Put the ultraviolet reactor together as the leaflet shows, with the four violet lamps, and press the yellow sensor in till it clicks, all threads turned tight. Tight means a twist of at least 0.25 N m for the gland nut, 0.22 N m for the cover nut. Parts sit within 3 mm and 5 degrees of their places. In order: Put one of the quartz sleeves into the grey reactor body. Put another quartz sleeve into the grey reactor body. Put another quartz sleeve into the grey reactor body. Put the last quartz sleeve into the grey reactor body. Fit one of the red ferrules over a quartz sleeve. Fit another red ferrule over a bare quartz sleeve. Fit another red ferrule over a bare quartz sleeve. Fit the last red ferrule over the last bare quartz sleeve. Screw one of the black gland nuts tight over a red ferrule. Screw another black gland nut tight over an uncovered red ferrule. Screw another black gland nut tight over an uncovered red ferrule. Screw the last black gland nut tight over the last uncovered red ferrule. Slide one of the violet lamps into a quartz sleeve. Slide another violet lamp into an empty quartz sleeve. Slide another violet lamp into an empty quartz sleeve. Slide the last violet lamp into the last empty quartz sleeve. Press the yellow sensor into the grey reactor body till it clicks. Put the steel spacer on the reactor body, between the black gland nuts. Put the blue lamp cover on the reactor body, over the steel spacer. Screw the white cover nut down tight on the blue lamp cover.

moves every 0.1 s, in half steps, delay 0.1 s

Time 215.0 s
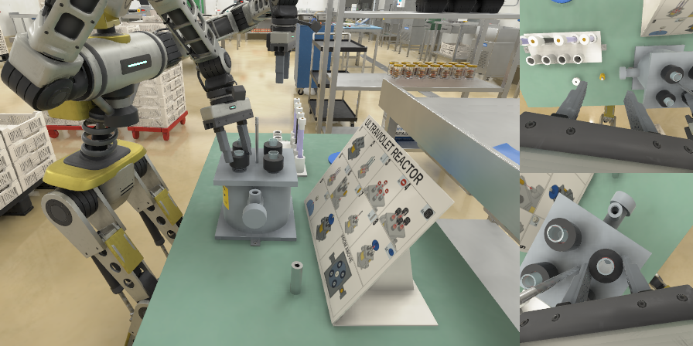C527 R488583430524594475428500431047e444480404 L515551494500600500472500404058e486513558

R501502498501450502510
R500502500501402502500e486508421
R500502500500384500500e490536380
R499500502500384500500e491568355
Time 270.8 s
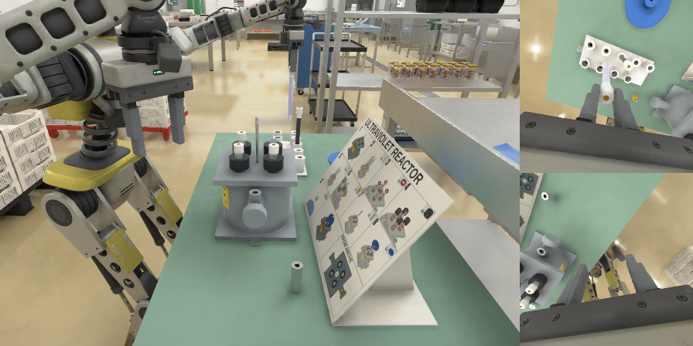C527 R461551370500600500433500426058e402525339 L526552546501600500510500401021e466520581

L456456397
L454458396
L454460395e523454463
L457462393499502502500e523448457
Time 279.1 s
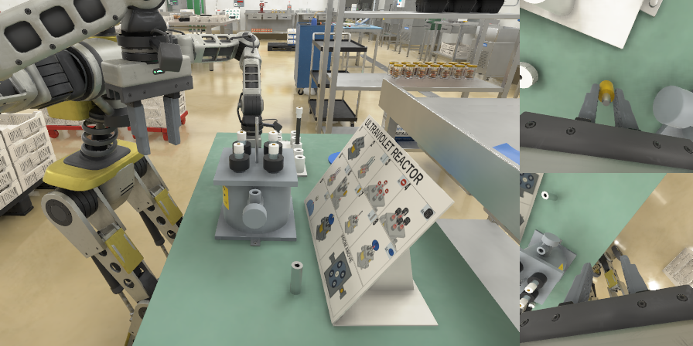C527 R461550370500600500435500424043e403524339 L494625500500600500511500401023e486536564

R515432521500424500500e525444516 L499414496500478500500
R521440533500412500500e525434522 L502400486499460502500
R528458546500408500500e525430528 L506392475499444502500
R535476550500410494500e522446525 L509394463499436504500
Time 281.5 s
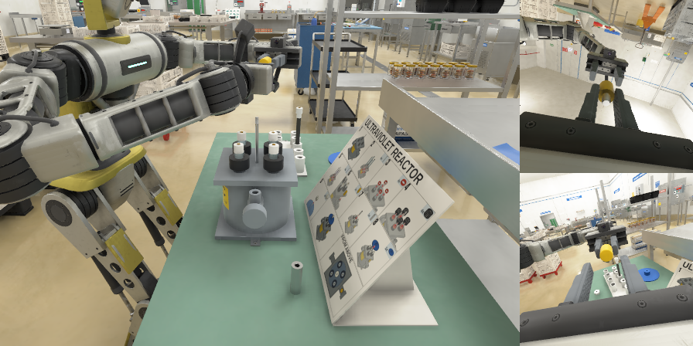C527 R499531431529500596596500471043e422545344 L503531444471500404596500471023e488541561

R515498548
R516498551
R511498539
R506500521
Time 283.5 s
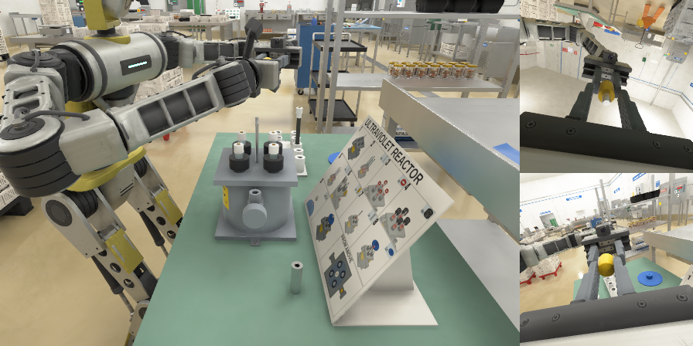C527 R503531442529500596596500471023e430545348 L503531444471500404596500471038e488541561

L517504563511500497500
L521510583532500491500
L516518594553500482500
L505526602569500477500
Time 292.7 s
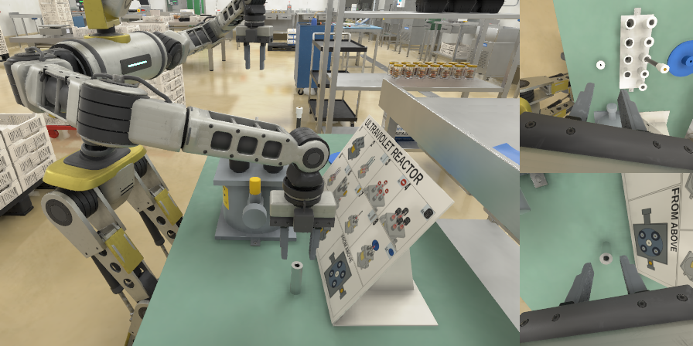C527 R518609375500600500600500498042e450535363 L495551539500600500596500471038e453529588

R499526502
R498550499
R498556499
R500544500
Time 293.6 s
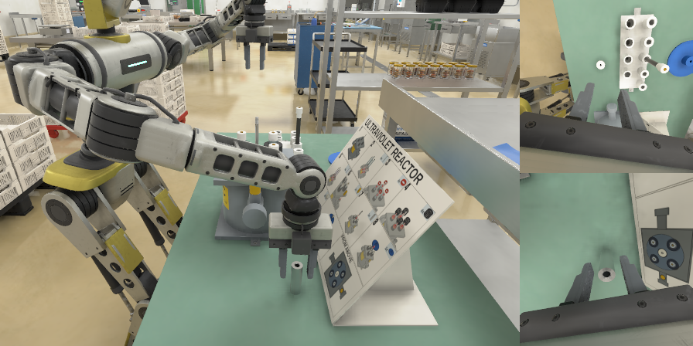C527 R518621375500600500600500498042e451542364 L495551539500600500596500471038e453529588

hold
hold
hold
R500484500
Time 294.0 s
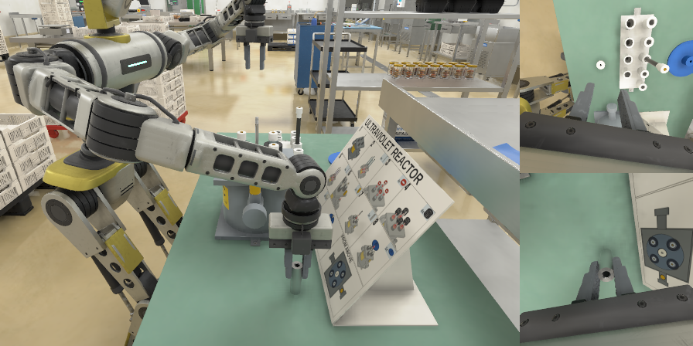C527 R518621375500600500600500498020e451542364 L495551539500600500596500471038e453529588

R500456500
R500428508
R493408523
R487400542
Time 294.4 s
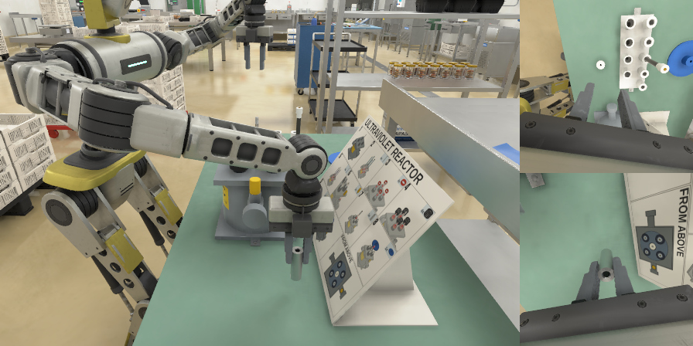C527 R518612375500600500600500498021e450537363 L495551539500600500596500471038e453529588

R480398561e489438495
R478402575
R475406582
R474410588
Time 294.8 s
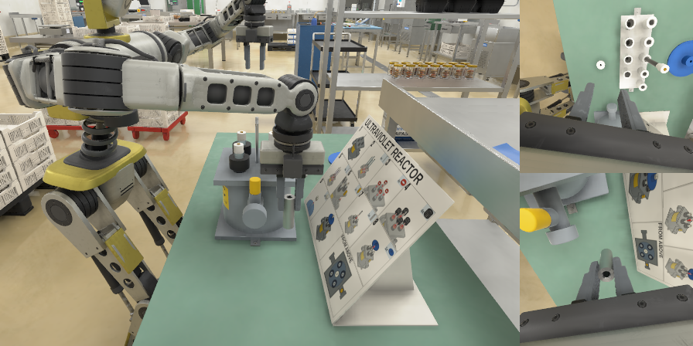C527 R513588390500600500600500498021e448524361 L495551539500600500596500471038e453529588

R472412588
R474412588
R474412588
R474412588e510446543
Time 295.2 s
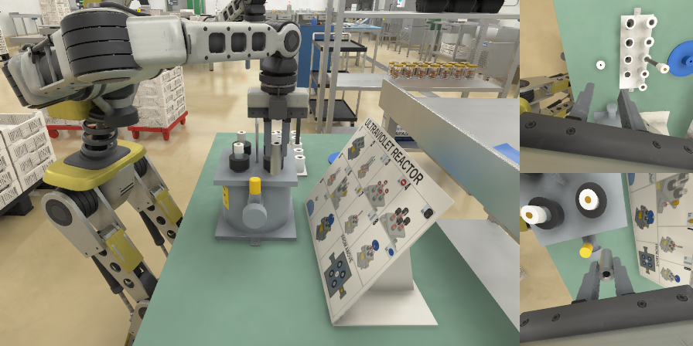C527 R507568410500600500600500498021e449514366 L495551539500600500596500471038e453529588

R474410588
R474410586
R473414584
R476426574
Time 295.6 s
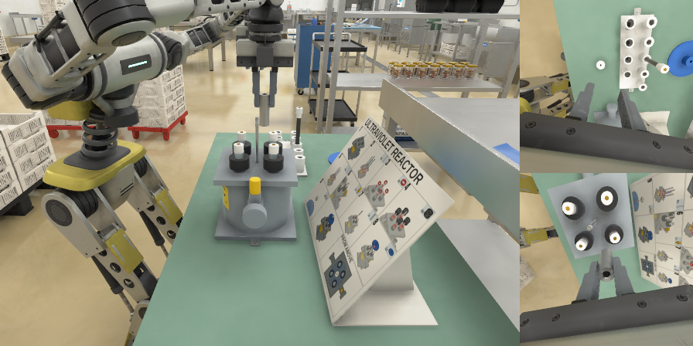C527 R501548429500600500600500498021e451503376 L495551539500600500596500471038e453529588

R483444556
R490466533
R496486513
hold
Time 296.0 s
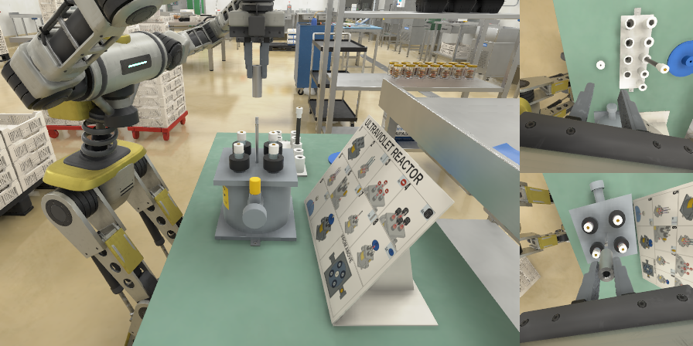C527 R498538439500600500600500498021e452496385 L495551540500600500596500471038e453529588

hold
R500524500
R500548500
R502556499
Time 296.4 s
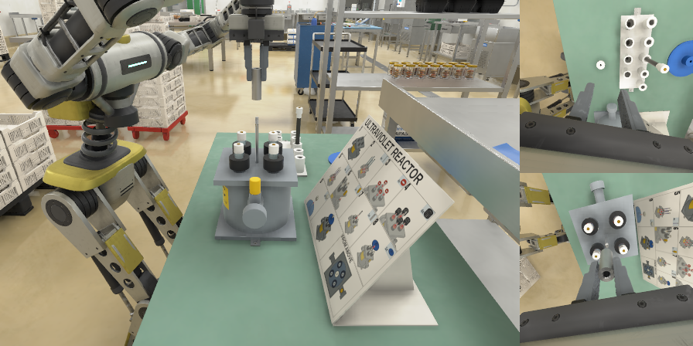C527 R498541440500600500600500498021e452497385 L495551540500600500596500471038e453529588

R500552500
R500546500e504512493
R500542500
R500558500
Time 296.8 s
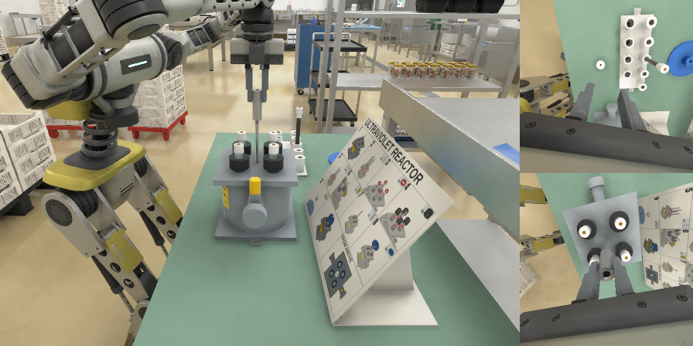C527 R498552440500600500600500498021e454501383 L495551539500600500596500471038e453529588

R500580500
R500592500
R500592500
R500574500
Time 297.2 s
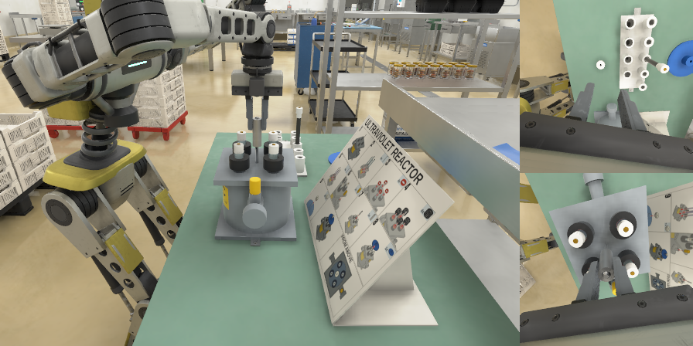C527 R498571440500600500600500498021e456508381 L495551539500600500596500471038e453529588

R500548500
R500522500
hold
hold
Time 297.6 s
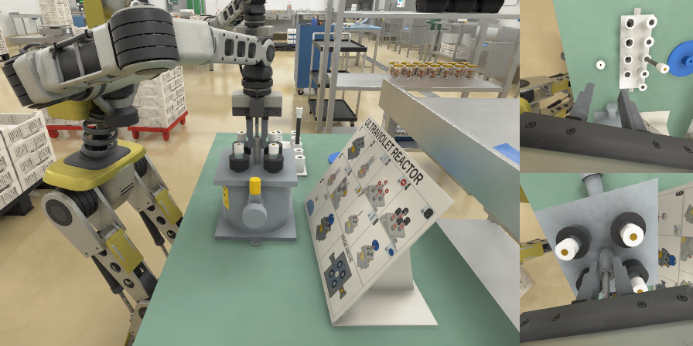C527 R498580440500600500600500498020e458514380 L495551539500600500596500471038e453529588

R500502500500500500512 L500500500500500500521
hold
hold
hold
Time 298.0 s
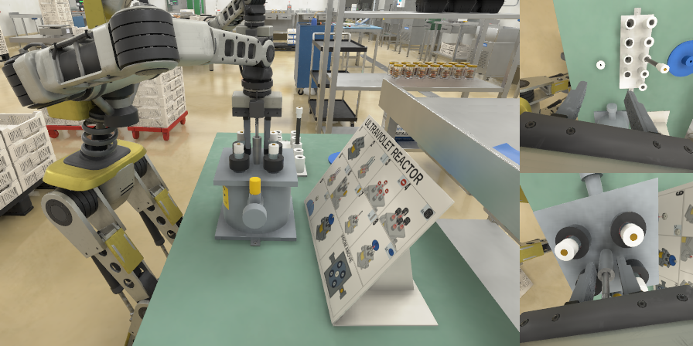C527 R498580439500600500600500498032e458514380 L495551539500600500596500471059e453529589

R500486500 L513502500500496500500
R500460500 L533506495498490501500
R498450493500502500500 L559520492496480501500
R494458479500504500500e483474487 L587540488491466502500e530476484
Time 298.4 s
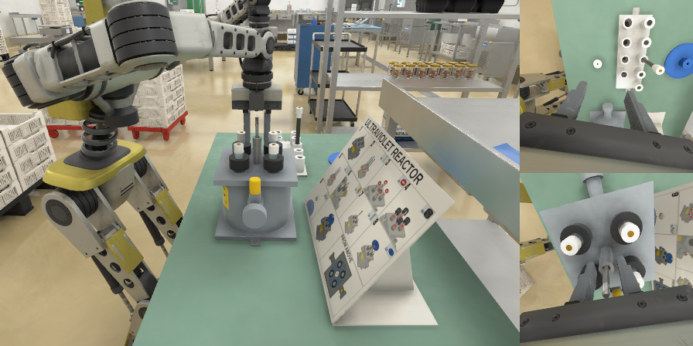C527 R498576440500600500600500498032e458512380 L499552539500600499597500475059e454527588

R487464452500508500500e469474466 L605556483487452500500
R478466418500514500500 L611564483486442498500
R471466395500518500500 L613566484485436495500e546492472
R465468385499524502500 L615566484483430495500e550492467
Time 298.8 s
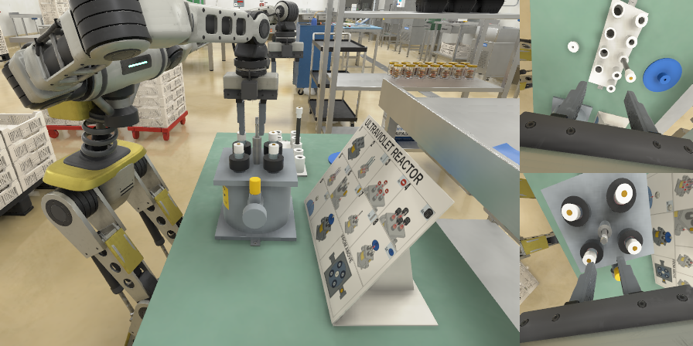C527 R494566426501600500599499489032e450507372 L523565536501599490599500515059e462521583

R466472381499528502500 L617566485483426493500e550502465
R465472379499528502500 L619564485484424489500e553512462
R465472379499528502500 L619566485486424485500e552512457
R467470380500528500500 L619566487488424484500e555508448
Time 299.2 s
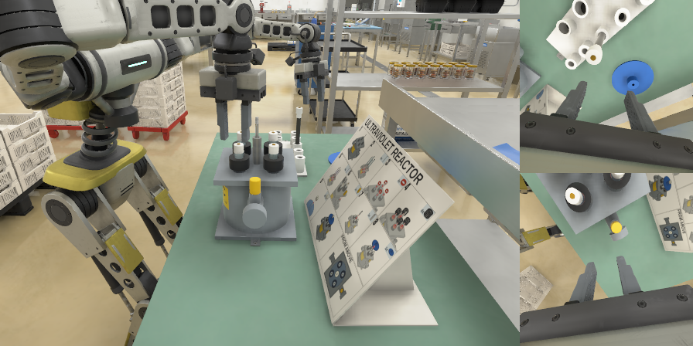C527 R487560400500600501595500469032e433507355 L549579532514597482576500565059e474521575

R467472380498526499500 L616570489490426485500
R466472381498524501500 L611576491491430483500
R470474397499520502500 L598588494494438484500
R477480422499512502500 L578600496496444484500
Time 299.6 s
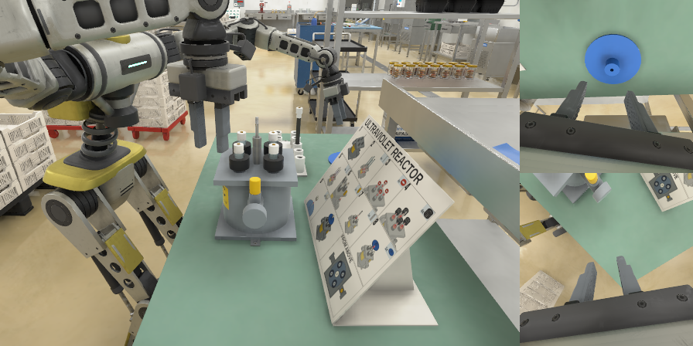C527 R479553374500600501588500452032e416511346 L573596530533594489532500595059e487525561

R488488450498506501500 L555596498498456487500
R496496480 L529578500498470491500
L513550500500484494500
R500500500 L504522499
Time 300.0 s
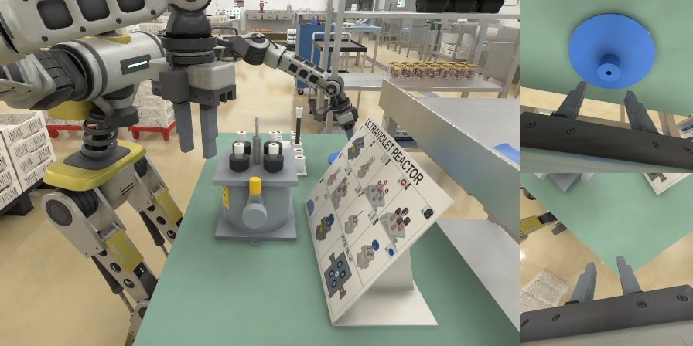C527 R477551365500600500585500448032e410513343 L583615530541591498504500600059e495536548

hold
hold
L499522502
L499544502
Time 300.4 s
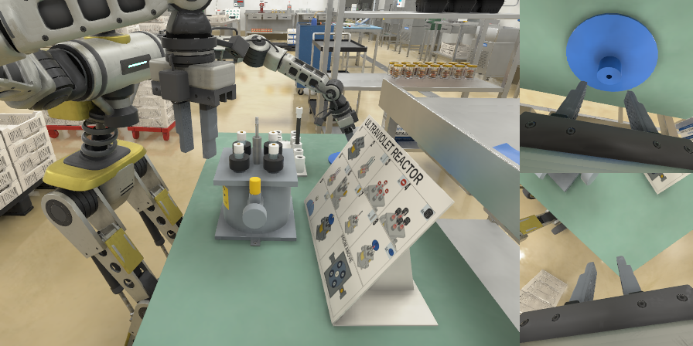C527 R477551365500600500585500448032e410513343 L584616530543590499503500600059e496538547

L500550500
L500542500
L500524500
hold
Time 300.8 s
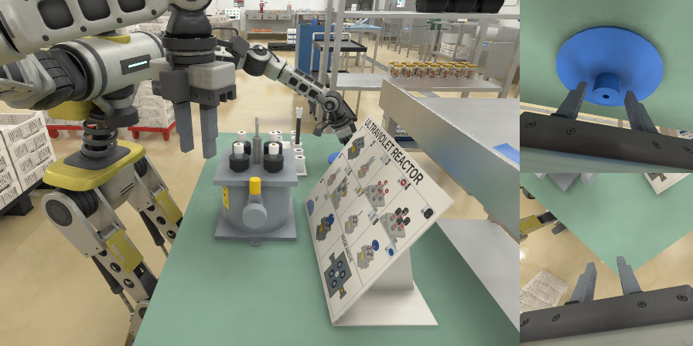C527 R477551365500600500585500448032e410513343 L583626530542591499503500600059e496544544

L500500500500498500500
hold
hold
L500500500500500500460
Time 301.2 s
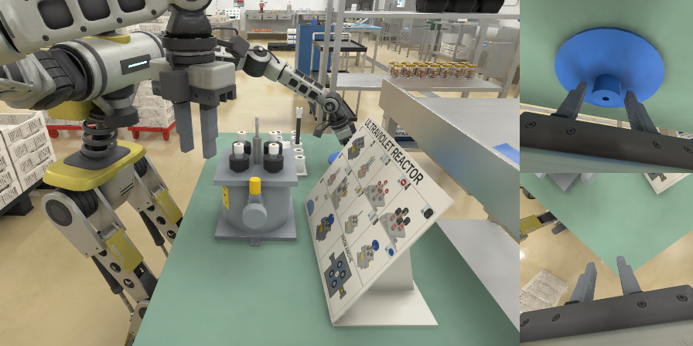C527 R477551365500600500585500448032e410513343 L583627530542591499502500600059e496545543

L500500500500500500460
L500500500500500500460
L500500500500500500490
L500496500500500500490
L499472498500502500490
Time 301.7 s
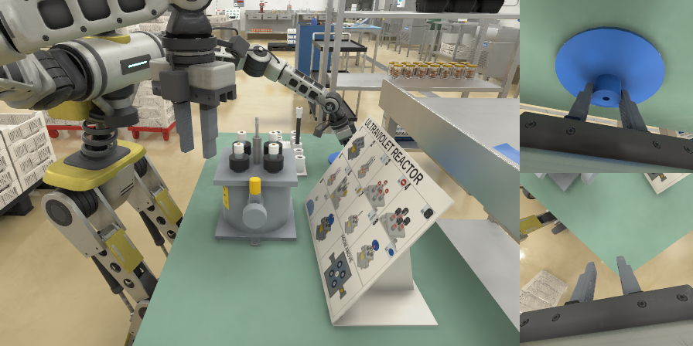C527 R477551365500600500585500448032e410513343 L583627530542591499502500600039e497545543

L493442494
L478414477
L460400459e478434552
Re498496501 L451396448e476442547
